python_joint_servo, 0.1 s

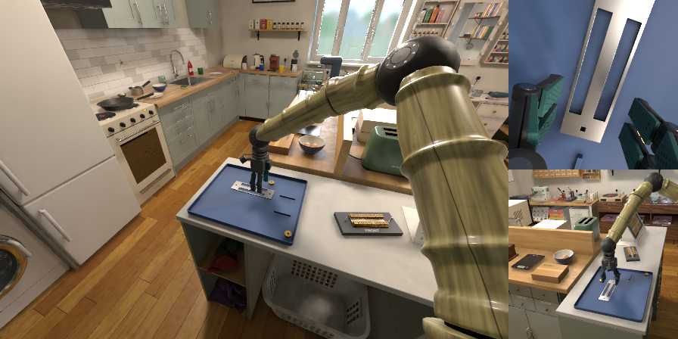R joints 122 10 36 87 -46 -53 -23, 821 -29 936, -1 -1 -100, 93 -37 0, 73. Torso joints 643. Base. Camera 138 -1 1507, 81 0 -59, -1 -100 0
arm.servo_j([2.130, 0.172, 0.621, 1.516, -0.797, -0.929, -0.401])
arm.gripper.move(0.073)
torso.move(0.643)
base.move(0.000, 0.000, 0.000)

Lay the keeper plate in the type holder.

arm.servo_j([2.130, 0.172, 0.620, 1.519, -0.799, -0.925, -0.400])
